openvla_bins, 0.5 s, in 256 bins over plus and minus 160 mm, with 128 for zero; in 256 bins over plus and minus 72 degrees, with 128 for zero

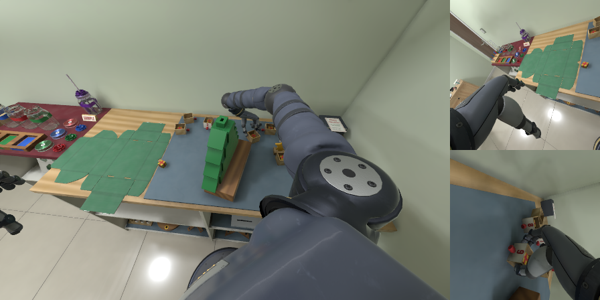R 148 -97 832, 21 91 37, 91 -32 26, 47, tips 15 15 125, 24 77 126, 6 77 126, -10 41 66, -21 39 60. L -407 102 288, 0 64 77, 67 57 -48, 96, tips 15 12 123, 21 -106 124, 4 -106 125, -13 -107 122, -28 -104 102. Base. Head -42 50. Camera 618, 0 -64 -77

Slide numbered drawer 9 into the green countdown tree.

128 124 122 128 128 128 79 130 150 121 127 117 126 127 117 124 128 128 124 129 128 124 128 128 128 128 128 128 255 128 128 128 128 128 128 128 128 128 128 128 128 128 128 128 128 128 128 128 128
